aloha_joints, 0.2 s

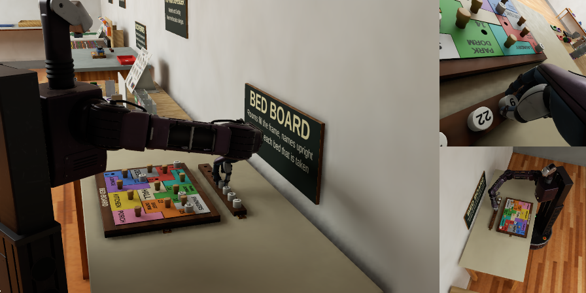R joints 77 34 -92 71 117 -59 -67, 536 -84 36, -1 -1 -100, -4 100 -1, 17, tips 13 28 106, 20 58 106, 2 58 105, -8 33 56, -18 33 50. Torso joints 629. Base. Camera -529 -1068 641, 69 65 -32, 68 -73 0
[1.339, 0.595, -1.609, 1.237, 2.042, -1.035, -1.174, 0.21, 0.013, 0.028, 0.106, 0.020, 0.058, 0.106, 0.002, 0.058, 0.105, -0.008, 0.033, 0.056, -0.018, 0.033, 0.050, 0.629, 0.000, 0.000, 0.000]

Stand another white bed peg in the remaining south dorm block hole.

[1.338, 0.593, -1.609, 1.235, 2.043, -1.034, -1.176, 0.03, 0.012, 0.043, 0.101, 0.018, 0.051, 0.105, 0.002, 0.051, 0.103, -0.008, 0.033, 0.056, -0.018, 0.033, 0.050, 0.629, 0.000, 0.000, 0.000]
